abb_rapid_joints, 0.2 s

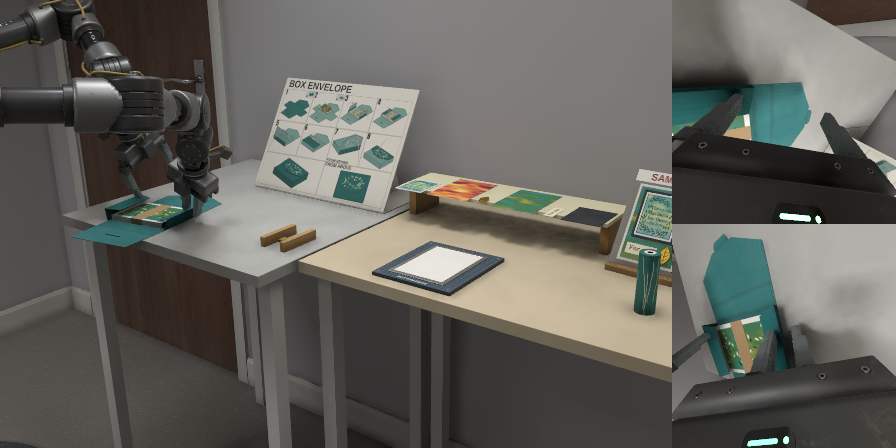R joints 86 10 -103 73 -47 13 -57, 599 28 34, 2 52 -86, 55 -72 -42, 22. L joints 106 15 -125 108 -71 -14 120, 553 209 68, 34 23 -91, 80 43 41, 110. Torso joints 684. Base. Camera 220 -1683 576, 37 87 -33, 91 -41 -3
T_ROB_R: MoveAbsJ [86.1,10.2,-102.9,72.6,-47.1,12.7,-56.8], vmax, fine, tool0;
T_ROB_R: g_MoveTo 22.1;
T_ROB_L: MoveAbsJ [106.2,15.3,-124.8,108.4,-70.6,-14.1,119.6], vmax, fine, tool0;
T_ROB_L: g_MoveTo 109.8;
Set_torso [684.2];
Set_base [0.0,0.0,0.0];

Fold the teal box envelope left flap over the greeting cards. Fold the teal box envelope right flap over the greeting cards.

T_ROB_R: MoveAbsJ [86.5,9.5,-103.9,72.9,-47.8,10.5,-56.6], vmax, fine, tool0;
T_ROB_R: g_MoveTo 21.8;
T_ROB_L: MoveAbsJ [106.2,15.4,-124.8,108.3,-70.5,-14.1,119.5], vmax, fine, tool0;
T_ROB_L: g_MoveTo 110.0;
Set_base [-0.1,0.0,0.0];
